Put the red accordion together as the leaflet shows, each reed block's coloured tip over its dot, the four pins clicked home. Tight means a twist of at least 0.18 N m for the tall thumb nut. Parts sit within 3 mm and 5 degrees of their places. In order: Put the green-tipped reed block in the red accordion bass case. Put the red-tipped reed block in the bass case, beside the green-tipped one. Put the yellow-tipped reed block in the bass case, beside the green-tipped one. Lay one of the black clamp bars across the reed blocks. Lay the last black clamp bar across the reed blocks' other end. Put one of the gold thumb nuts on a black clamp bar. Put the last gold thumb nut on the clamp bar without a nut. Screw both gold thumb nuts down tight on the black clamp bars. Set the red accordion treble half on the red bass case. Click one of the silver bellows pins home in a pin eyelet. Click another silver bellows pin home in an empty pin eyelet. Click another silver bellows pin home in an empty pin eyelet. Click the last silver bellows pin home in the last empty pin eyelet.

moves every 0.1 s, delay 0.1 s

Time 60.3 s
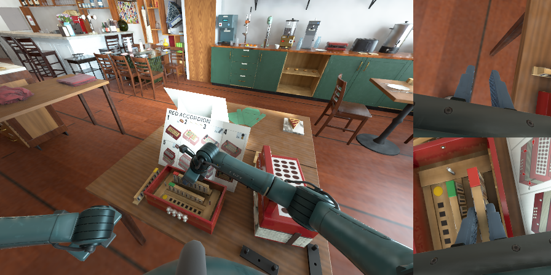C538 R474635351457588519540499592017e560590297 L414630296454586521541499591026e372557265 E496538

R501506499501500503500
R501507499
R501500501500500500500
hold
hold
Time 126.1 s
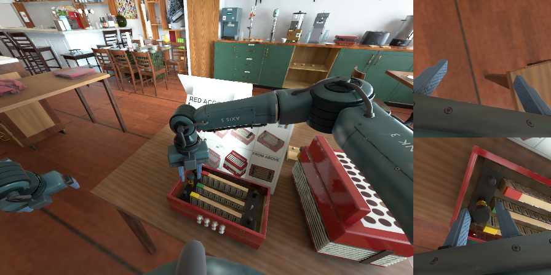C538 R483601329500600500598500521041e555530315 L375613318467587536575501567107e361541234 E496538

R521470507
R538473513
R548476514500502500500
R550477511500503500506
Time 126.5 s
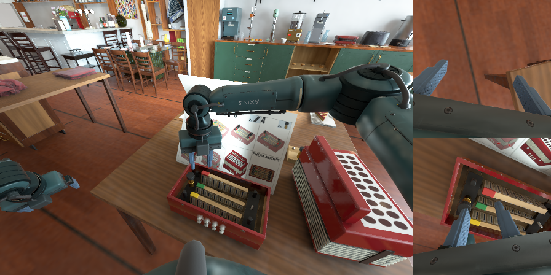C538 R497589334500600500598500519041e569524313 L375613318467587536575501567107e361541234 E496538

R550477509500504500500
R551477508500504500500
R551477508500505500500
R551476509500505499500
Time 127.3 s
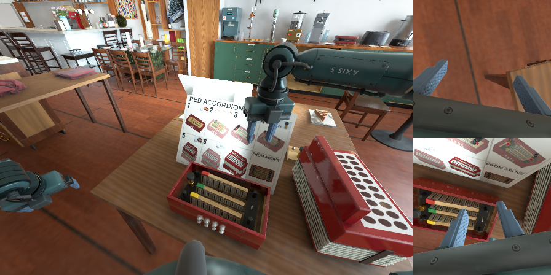C538 R540569341499600501600501507047e601519296 L375613318467587536575501567107e361541234 E496538

R551477509500504499500
R550477508500504500500
R551477508500505500500
R551477509500505500500
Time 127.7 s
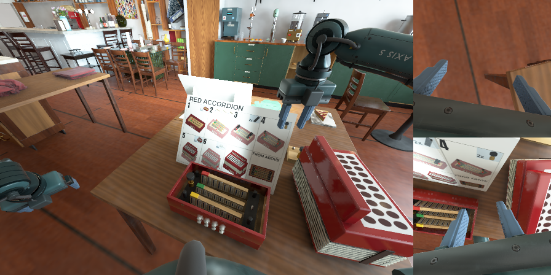C538 R562559345499600501600501500047e610519287 L375613318467587536575501567107e361541234 E496538

R551481510500504499500e509497488
R551488512500504499500e507497490
R549502517500504500500
R544518521500504500500
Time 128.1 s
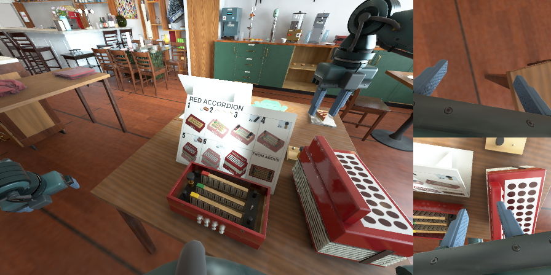C538 R583554350499600501600501494047e613519283 L375613318467587536575501567107e361541234 E496538

R533535523
R521544523500501499500
R513550523
R510551523
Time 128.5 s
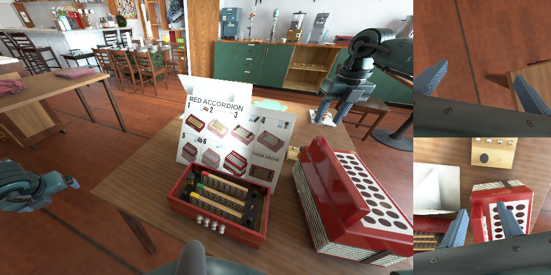C538 R594571360500600500600500491047e612525287 L375613318467587536575501567107e361541234 E496538

R509552522
R508552522
R508551522
R507548521
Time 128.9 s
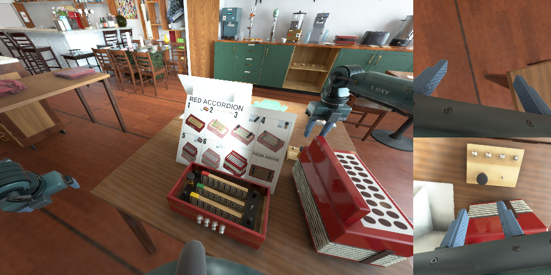C538 R598593369500600500600500492047e606534294 L375613318467587536575501567107e361541234 E496538

R506540518
R504530513
R502516507
hold
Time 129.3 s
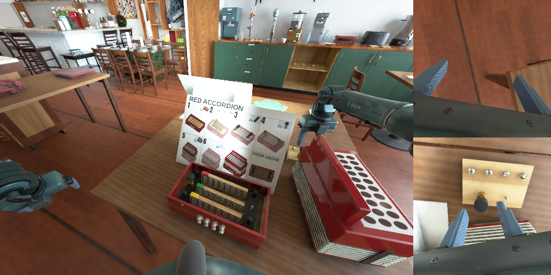C538 R600606375500600500600500492047e600541300 L375613318467587536575501567107e361541234 E496538

hold
hold
R499506500500500500492
R498513499
R498517499
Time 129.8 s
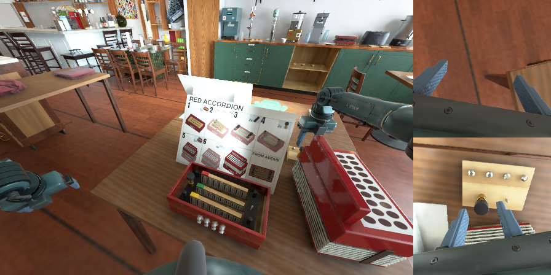C538 R600608375500600500600500492039e600542300 L375613318467587536575501567107e361541234 E496538

R499515500
R499509500
R500503500
R500500500
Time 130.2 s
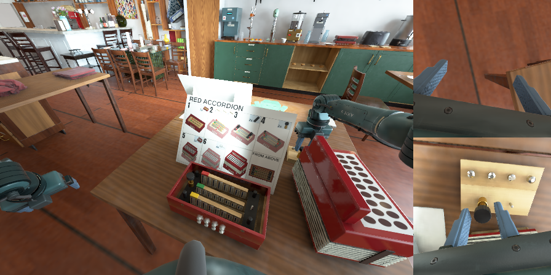C538 R600613374500600500600500492039e600544300 L375613318467587536575501567107e361541234 E496538

hold
R500500500500501500462
R500500500500500500500
R500500501
hold
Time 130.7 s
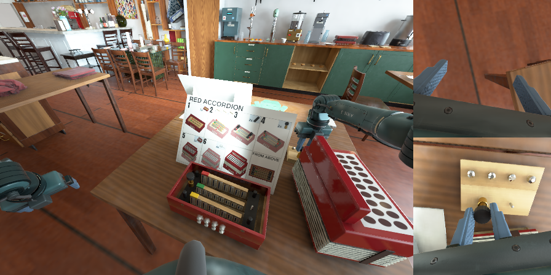C538 R600613375500600500600500492025e599544301 L375613318467587536575501567107e361541234 E496538

hold
hold
R500489500 L513497502499506499460
R500477500e504485498 L527494503497512498460
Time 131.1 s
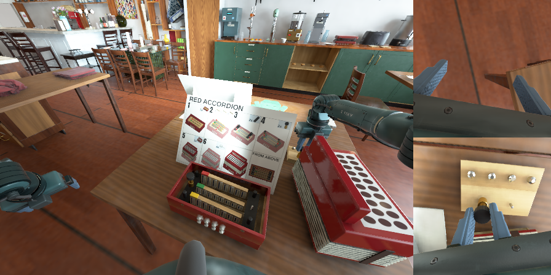C538 R600612375500600500600500492025e600543300 L377612318469588536577501564101e361541234 E496538

R500463500 L542491505495518498460
R500456500 L550489506494522497460
R500449500 L555488506493525497463
R500446500 L555488505493525497500
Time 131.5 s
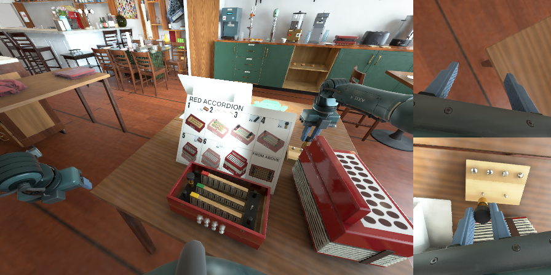C538 R600594375500600501600500492025e601534299 L397608320483592536592502538065e362540242 E496538

R499443500 L552489505493524498500e507493530
R498444498 L547490505494522498500e509491531
R491449492500499500500 L541491504495519499500
R483456484500498500500 L538491503495517499500
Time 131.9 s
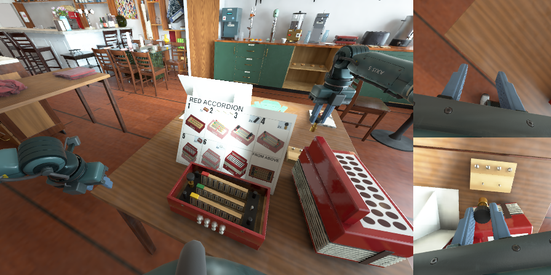C538 R598571373500600501600500492025e600525298 L417604323497595531600501506046e365538255 E496538

R477473478500497500500 L542490504494519500500
R475489475500497500500 L548489505493522501500e519490540
R471500472499496500500 L549489504493522501500e524488541
R466504468499496501500 L545490503494520501500e525489537
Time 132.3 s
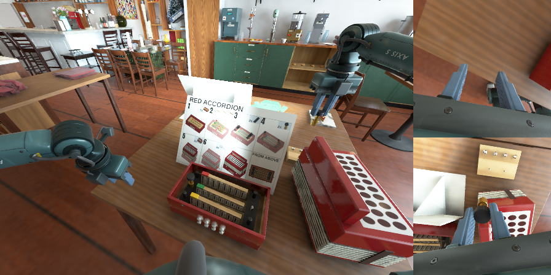C538 R587564363500600501600500497025e607521291 L437599324504598522597501476046e373533270 E496538

R462507464499496501500 L539490503495518501500
R459509462500495501500 L537490504495518502500
R459513462500495500500 L542490504495520503500
R460515462499495500500e506500492 L549489504494523503500
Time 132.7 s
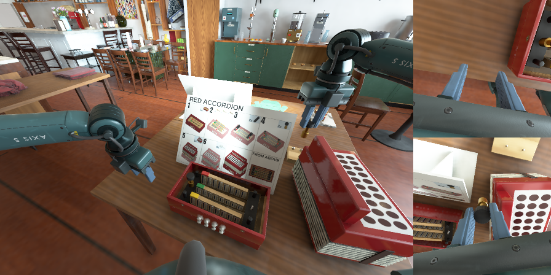C538 R571567347500600502600500504025e613523285 L454595326506599513587501450046e385530284 E496538

R460518462499495501500 L552487505494525504500
R460520463499496501500 L551488505494525505500
R461522464499496501500 L549493505495524505500e550494528
R461523464500495500500 L544501504496521504500e546498522
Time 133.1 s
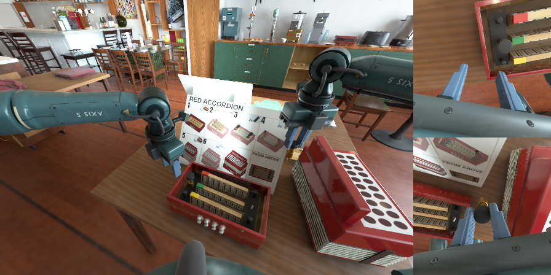C538 R554575331500600501599500510025e613523284 L476590328502600502563501422046e405527299 E496538

R462525465500495500500 L526512503498513502500e529504513
R462526465499495501500 L510521501
R463527466499496501500 L500516501
R466527468500496500500 L499507500
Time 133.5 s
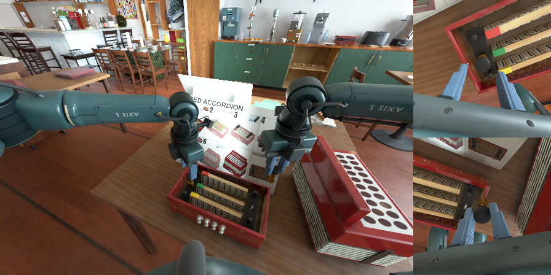C538 R539586316500600500598500517025e609525290 L483596328500600500553500415046e413530302 E496538

R473523474500496500500 L499500500500500500500
R480516480 L500500500
R488508489
L500500500
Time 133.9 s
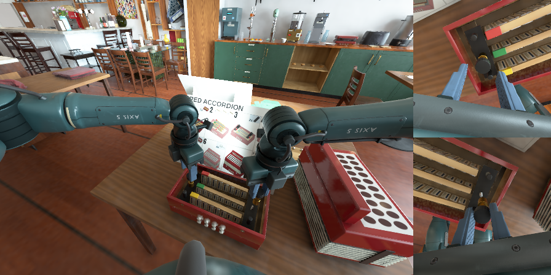C538 R530594308500600501598500521025e603526296 L483596328500600500553500415046e413530302 E496538

R500500500
hold
L500500500500500500488
R500501501 L501502501
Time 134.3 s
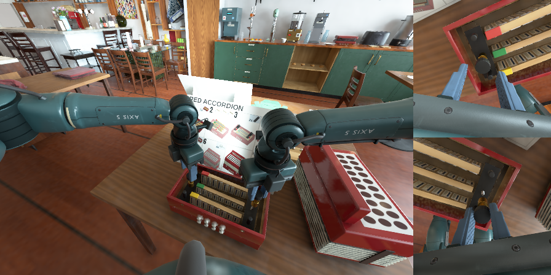C538 R530594308500600500598500521025e603526296 L483596328500600500553500415041e413530302 E496538

R500502502 L502504501
R500502503500499500500 L502506501
R501502502 L502506501500501500500
R501502502 L502506501
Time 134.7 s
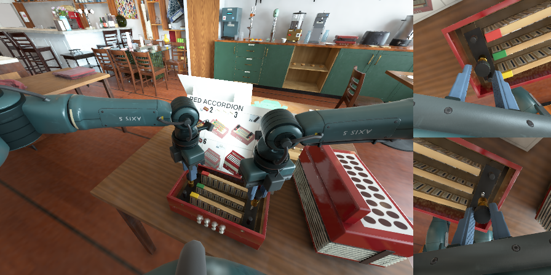C538 R530595309500600500598500522025e603527296 L484599329500600500553500415034e414531303 E496538

R501503502 L501506500
R500503502 L500506500
R500503502 L500505500
R500503501 L500505501
